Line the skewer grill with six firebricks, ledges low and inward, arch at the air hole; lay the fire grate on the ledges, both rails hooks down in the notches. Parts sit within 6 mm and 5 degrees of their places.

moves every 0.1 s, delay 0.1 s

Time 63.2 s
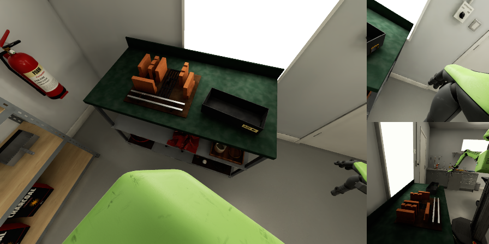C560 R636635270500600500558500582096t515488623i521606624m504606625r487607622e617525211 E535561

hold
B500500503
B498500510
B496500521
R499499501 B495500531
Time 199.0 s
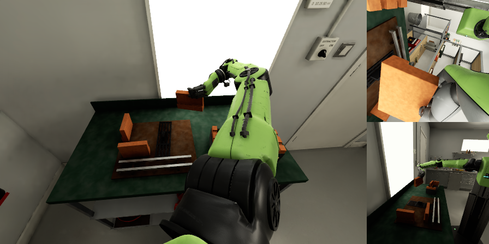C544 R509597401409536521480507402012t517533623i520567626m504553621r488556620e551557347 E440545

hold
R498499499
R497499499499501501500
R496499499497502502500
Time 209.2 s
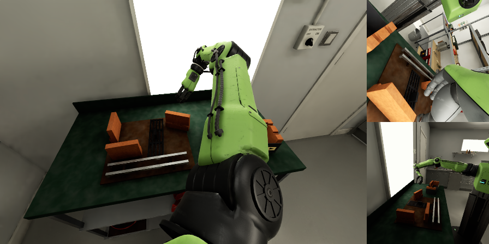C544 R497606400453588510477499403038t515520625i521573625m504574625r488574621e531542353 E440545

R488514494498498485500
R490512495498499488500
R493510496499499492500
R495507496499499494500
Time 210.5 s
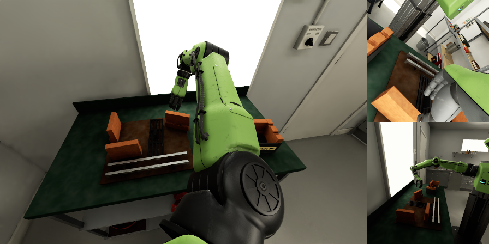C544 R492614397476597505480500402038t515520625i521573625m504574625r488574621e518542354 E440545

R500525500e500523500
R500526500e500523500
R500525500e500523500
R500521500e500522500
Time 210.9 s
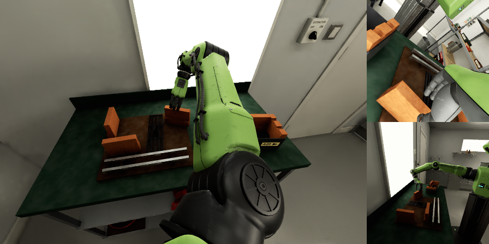C544 R492615397476597505480500402038t515520625i521573625m504574625r488574621e518542354 E440545

R499513500e499518500
hold
hold
hold
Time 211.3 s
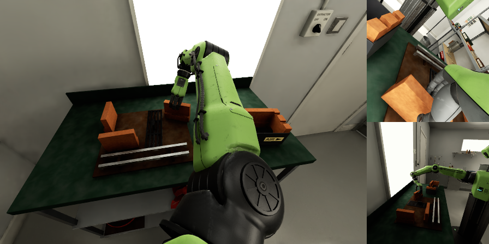C544 R492613397476597505480500402038t515520625i521573625m504574625r488574621e517542354 E440545

hold
hold
Rt500506500i500496500m500495500r500496500
hold
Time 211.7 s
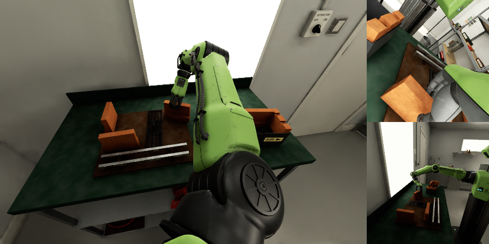C544 R492613397476597505480500402038t515520625i521573625m504574625r488574621e517542354 E440545

Rt500505500i500496500m500495500r500496500
Rt500505500i500496500m500495500r500496500
Rt500504500i500496500m500495500r500496500
Rt500505500i500496500m500495500r500496500
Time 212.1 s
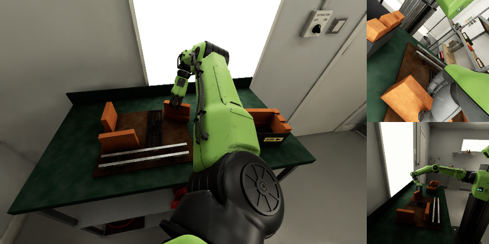C544 R492613397476597505480500402026t515527625i521568625m504567625r488569621e517542354 E440545

R500500500t500499500i500501500m500498500r500496500
Rt500510497i500496499m500498499r500495500
Rt502522492i500489496m500495497
Rt503533486i499482494m500491496r500496499
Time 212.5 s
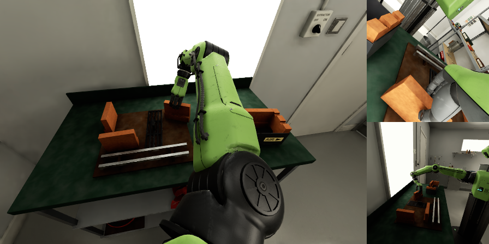C544 R492613397476597505480500402022t515528625i521566625m504565626r488564621e517542354 E440545

Rr500495498
Ri499482494m501490496r500494498
hold
hold
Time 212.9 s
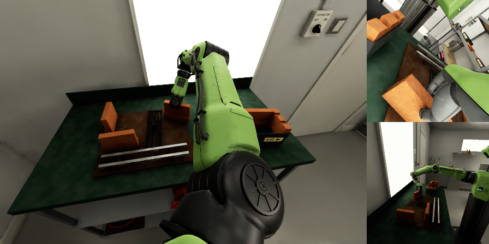C544 R492613397476597505480500402019t516531624i520566625m504565625r487563621e517542354 E440545

hold
hold
hold
hold
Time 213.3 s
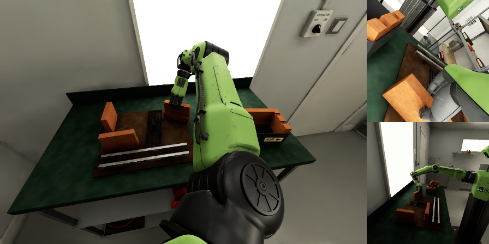C544 R492613397476597505480500402019t516531624i520566625m504564625r487563621e517542354 E440545

Rt503530487r500508500
Rr501507499
Rt502530487r502506498
Rr500508500
Rt501530487r499505501
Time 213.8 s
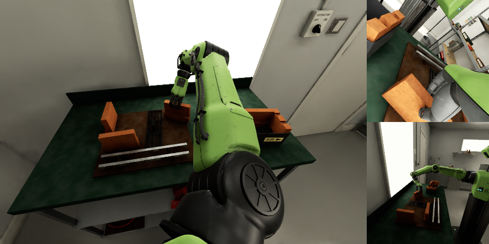C544 R492613397476597505480500402019t516532624i521566625m504565625r488569620e517542354 E440545

Rr499502501
hold
hold
hold
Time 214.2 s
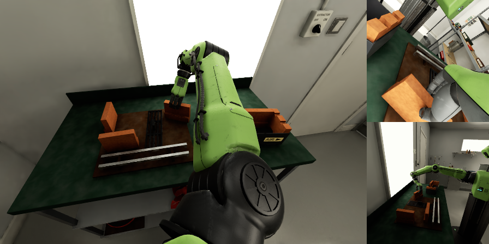C544 R492613397476597505480500402019t516532624i521566625m504565625r488573621e517542354 E440545

R500498500
R500493500e500493500
R500486500e500485500
R500478499e500480500
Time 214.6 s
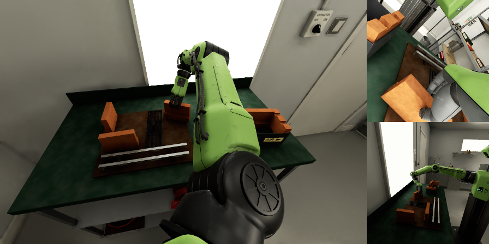C544 R492613397476597505480500402019t515532624i521566625m504565625r488573621e518542354 E440545

R500472498e500478500
R500471499e499477500
R500474499e500477500
R500476499e500478500
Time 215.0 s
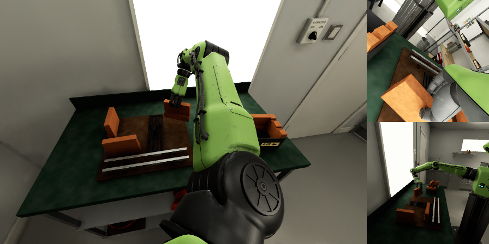C544 R492612397476597505480499402019t515532624i521566625m504565625r488573621e517542354 E440545

R500475499e500478500
R500475499e500478500
R500476498e500478500
R500477498e500478500
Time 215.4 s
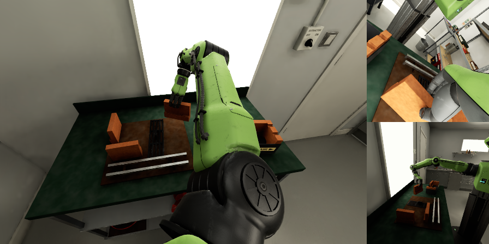C544 R492612397476597504480499402019t515532624i521566625m504565625r488573621e517542354 E440545

R500477499e500478500
R500479499e500479500
R500484499e500481500
Re500490500
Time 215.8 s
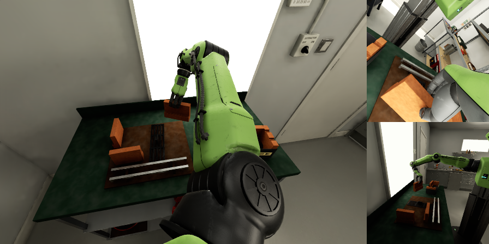C544 R492612397476597505480500402019t515532624i521566625m504565625r488573621e517542354 E440545

R500497499
hold
hold
hold
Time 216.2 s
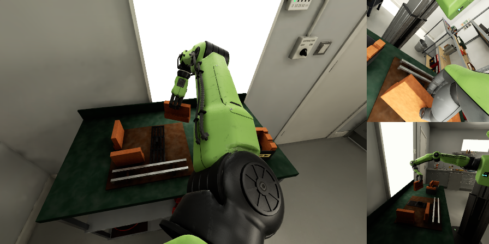C544 R492614397476597505480500402019t515532624i521566625m504565625r488573621e518542354 E440545

hold
B498500503
B494500511
B489500522
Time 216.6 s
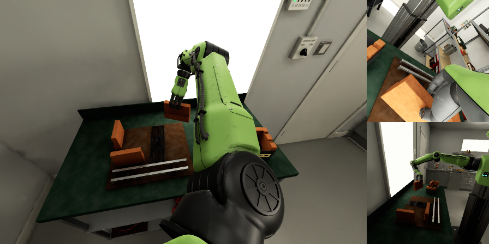C544 R492613397476597505480500402019t515532624i521566625m504565625r488573621e518542354 E440545

B484499533
B479499543
R499498498 B474499551
R499498499 B470498558
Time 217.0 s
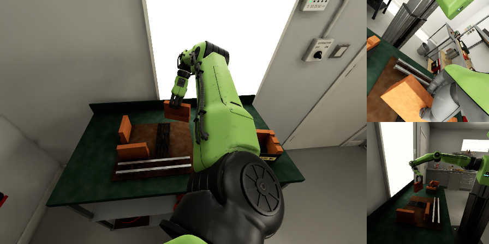C544 R492613397476597505480500402019t515532624i521566625m504565625r488573621e516542353 E440545

B467498566
B464498570
R499498499 B462497574
B461497579
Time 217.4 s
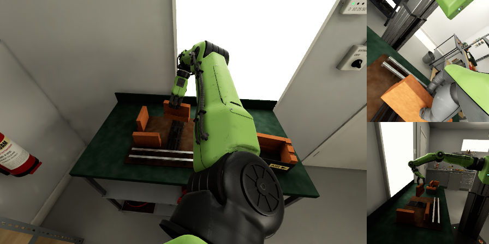C544 R491613397476597505480500402019t515532624i521566625m504565625r488573621e518542354 E440545

B460497579
B459497579
B459497579
B461497577
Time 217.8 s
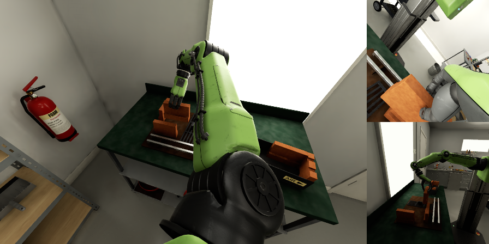C544 R491613397476597505480500402019t515532624i521566625m504565625r488573621e518542354 E440545

B463497572
B465497567
B468498560
R501499500 B473498553
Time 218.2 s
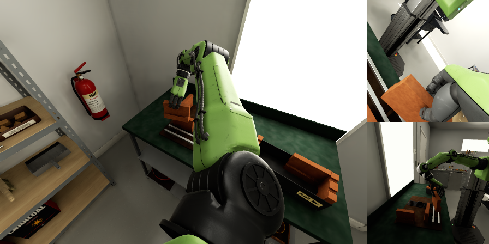C544 R491613397476597505480500402019t515532624i521566625m504565625r488573621e517542354 E440545

B477498546
R500499500 B481498537
R500499500 B486499526
B491499516
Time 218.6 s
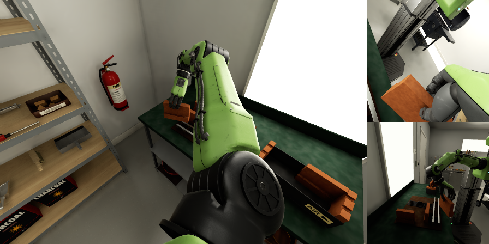C544 R491613397476597505480500402019t515532624i521566625m504565625r488573621e517542354 E440545

R502499501
B494499496
R500499500 B485499482
B473500466
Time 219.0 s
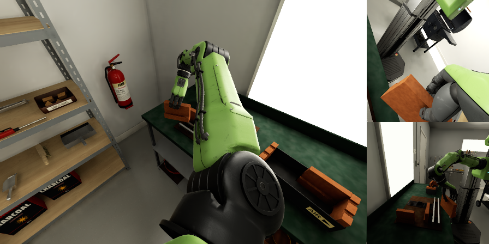C544 R492613397476597505480500402019t515532624i521566625m504565625r488573621e518542354 E440545

R506496497 B462501449
R508496497 B453502436
B446503428
R502498498 B442504423
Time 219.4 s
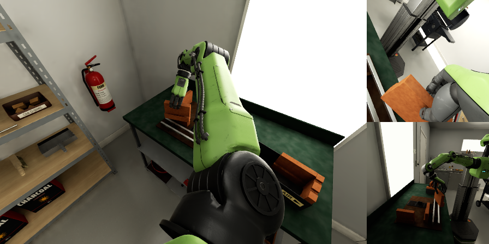C545 R492614397476597505480500402019t515532624i521566625m504566625r488573621e524542352 E440545

B440504422
R500497498 B441505423
B444505426
B449504435
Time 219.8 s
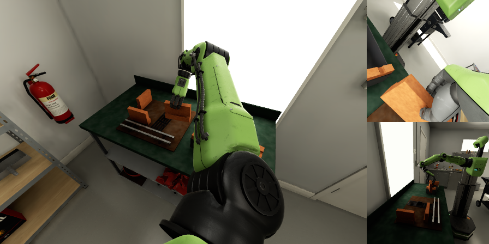C544 R492614397476597505480500402019t515532624i521566625m504566625r488573621e518542354 E440545

B457503448
B467502459
R494499500 B478502473
B490502488
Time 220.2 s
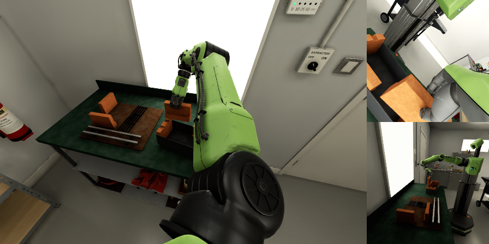C544 R492613397475597505480500402019t515532624i521566625m504566625r488573621e517542355 E440545

R495500500
hold
hold
hold
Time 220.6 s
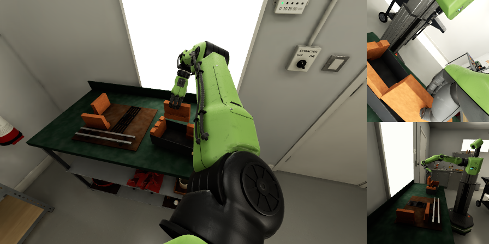C544 R492613397475597505480500402019t515532624i521566625m504566625r488573621e517542354 E440545

hold
hold
hold
R495495498499504498500 B500500500
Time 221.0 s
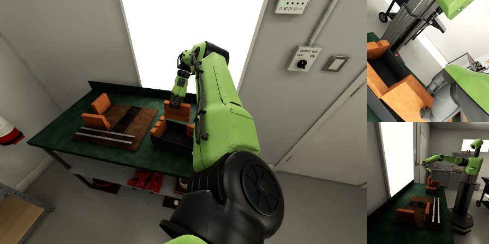C544 R492613397476597505480500402019t515532624i521566625m504566625r488573621e517542354 E440545

R492491496497507497500
R491489495497508496500
R492490495497506497500
R495494496498504498500
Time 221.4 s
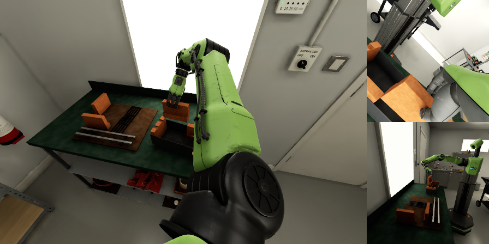C544 R489611396480598503472497404019t515532624i521566625m504566625r488573621e517540354 E440545

hold
hold
hold
hold
